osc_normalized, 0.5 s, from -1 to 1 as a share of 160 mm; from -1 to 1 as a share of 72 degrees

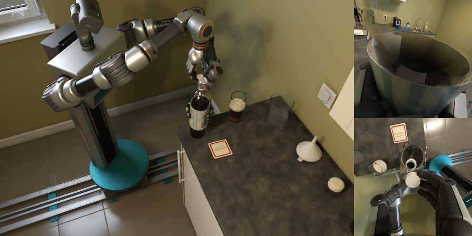R 589 80 368, 0 1 -100, -77 -64 0, 22, tips 0 -21 145, 23 18 146, 0 20 147, -23 16 146. L 613 25 160, 28 -95 -10, -95 -29 11, 58, tips 0 40 144, 23 -32 145, 0 -36 146, -23 -40 146. Base. Camera 1011 -816 1250, -34 55 -76, 87 48 -4

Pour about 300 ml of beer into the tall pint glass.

[0.000, 0.000, 0.000, 0.000, 0.000, 0.000, 0.88, 0.000, 0.000, 0.000, 0.000, 0.000, 0.000, 0.000, 0.000, 0.000, 0.000, 0.000, 0.000, -0.025, -0.012, -0.017, 0.005, -0.021, 0.002, 0.31, 0.000, 0.000, 0.000, 0.000, 0.000, 0.000, 0.000, 0.000, 0.000, 0.000, 0.000, 0.000, 0.000, 0.000, 0.000]
